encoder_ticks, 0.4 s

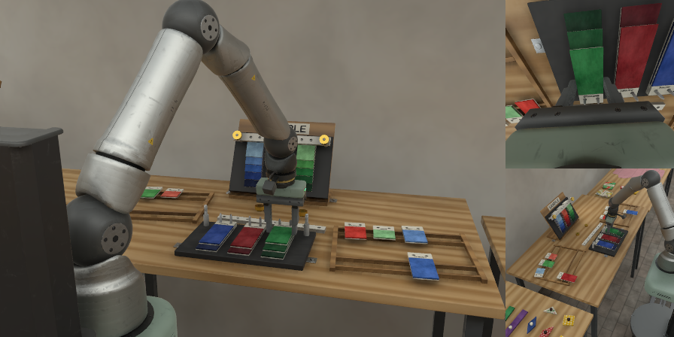R joints 24 31 -1 109 5 35 -29, 508 -201 44, 10 0 -100, -1 100 0, 51. Torso joints 512. Base. Camera -618 -448 533, 92 26 -28, 27 -96 -1
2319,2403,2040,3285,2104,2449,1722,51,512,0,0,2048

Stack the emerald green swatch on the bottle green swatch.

2318,2410,2041,3284,2105,2441,1722,46,512,0,0,2048
